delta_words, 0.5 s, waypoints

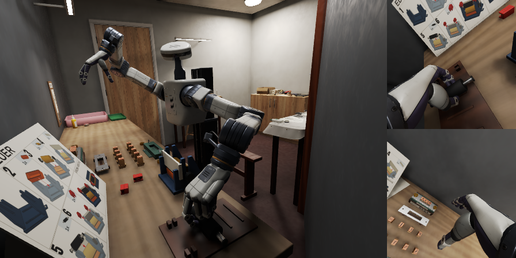R -450 -12 914, 0 100 0, -87 0 -50, 96, tips 15 -12 123, 21 106 124, 4 106 125, -13 107 122, -28 104 102. L 1 339 404, 1 100 0, 87 -1 50, 30, tips 15 -24 124, 24 -69 125, 6 -69 125, -10 -40 63, -21 -39 58. Base. Camera 370, -2 26 96, 100 6 0

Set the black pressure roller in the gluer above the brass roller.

R right 0 L up 12 close 15t503473492i498514496m499515495r500500495l500499496 B500500500
